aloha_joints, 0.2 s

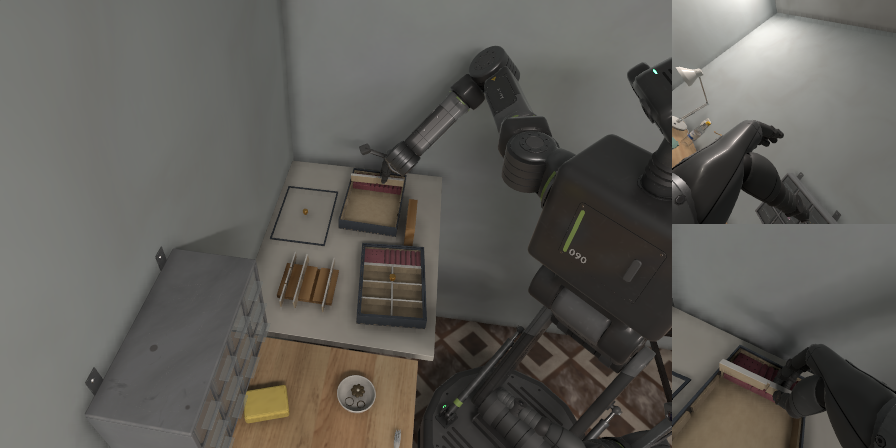R joints 83 130 -126 115 35 -76 153, -25 -670 68, 6 -22 -97, -77 -63 9, 3, tips 15 37 124, 24 55 126, 6 55 125, -10 43 56, -22 41 51. L joints 30 18 -10 121 39 -33 76, 510 95 480, 37 -92 15, -84 -40 -36, 96, tips 15 12 123, 21 -106 124, 4 -106 125, -13 -107 122, -28 -104 102. Torso joints 350. Camera 807 170 1075, -42 -55 -72, -79 61 0
[0.515, 0.306, -0.169, 2.110, 0.672, -0.582, 1.322, 1.00, 0.015, 0.012, 0.123, 0.021, -0.106, 0.124, 0.004, -0.106, 0.125, -0.013, -0.107, 0.122, -0.028, -0.104, 0.102, 1.446, 2.265, -2.204, 2.001, 0.606, -1.333, 2.663, 0.03, 0.015, 0.037, 0.124, 0.024, 0.055, 0.126, 0.006, 0.055, 0.125, -0.010, 0.043, 0.056, -0.022, 0.041, 0.051, 0.350]

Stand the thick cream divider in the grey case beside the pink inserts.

[0.515, 0.307, -0.168, 2.111, 0.672, -0.582, 1.322, 1.00, 0.015, 0.012, 0.123, 0.021, -0.106, 0.124, 0.004, -0.106, 0.125, -0.013, -0.107, 0.122, -0.028, -0.104, 0.102, 1.450, 2.285, -2.200, 1.998, 0.614, -1.298, 2.654, 0.00, 0.018, 0.050, 0.120, 0.022, 0.048, 0.123, 0.005, 0.050, 0.123, -0.010, 0.043, 0.056, -0.021, 0.041, 0.051, 0.350]
